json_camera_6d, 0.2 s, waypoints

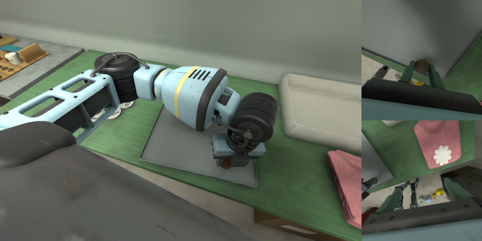R 395 100 215, 0 62 78, 91 33 -26, 110. L 136 123 431, 0 62 79, 100 0 -1, 36. Base. Head 25 52. Camera 1314, 0 -62 -78
{"right": {"position": [0.395, 0.100, 0.215], "rotation": [0.422, -0.711, 0.562, 0.907, 0.331, -0.261], "gripper": 0.110}, "left": {"position": [0.136, 0.123, 0.431], "rotation": [0.006, -0.788, 0.615, 1.000, 0.003, -0.006], "gripper": 0.036}, "base": [0.000, 0.000, 0.000], "head": [0.435, 0.902]}

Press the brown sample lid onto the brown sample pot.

{"right": {"position": [0.394, 0.100, 0.215], "rotation": [0.422, -0.711, 0.562, 0.907, 0.331, -0.262], "gripper": 0.110}, "left": {"position": [0.087, 0.102, 0.444], "rotation": [-0.081, -0.786, 0.613, 0.997, -0.066, 0.048], "gripper": 0.030}, "base": [0.000, 0.000, 0.000], "head": [0.435, 0.902]}
